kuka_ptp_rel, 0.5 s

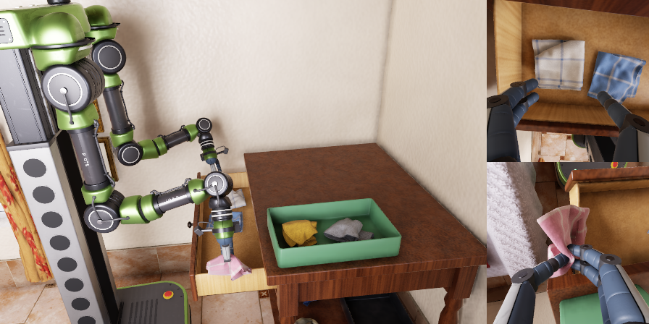R joints 8 -6 114 -33 -102 -101, 417 -308 803, 4 14 -99, 8 99 14, 0, tips 0 -6 141, 12 7 144, -12 6 144. L joints 23 -5 104 42 -106 67, 443 285 762, 21 -2 -98, -8 -100 0, 90, tips 0 54 146, 12 -53 147, -12 -52 147. Torso joints 601. Base. Camera 363 -1187 1542, 12 89 -43, 99 -16 -5

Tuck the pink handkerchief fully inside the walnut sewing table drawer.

R: PTP_REL {A1 2.00, A2 0.24, A3 0.31, A4 -0.42, A5 0.67, A6 -2.10}
L: GRIP(89.7)
